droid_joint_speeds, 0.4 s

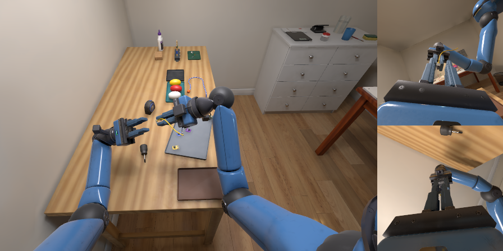R joints -3 30 112 57 -102 -73, 573 -4 265, 24 83 -49, -85 -6 -52, 11. L joints 3 34 58 124 -106 66, 573 61 257, -27 -81 52, -85 -6 -53, 27. Torso joints 580. Camera 110 -14 707, 69 -13 -72, -18 -98 0

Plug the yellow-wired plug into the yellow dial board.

[0.00, -0.01, 0.00, 0.02, 0.01, 0.00, 0.92, 0.00, 0.00, 0.00, 0.00, 0.00, 0.00, 0.71, 0.000]
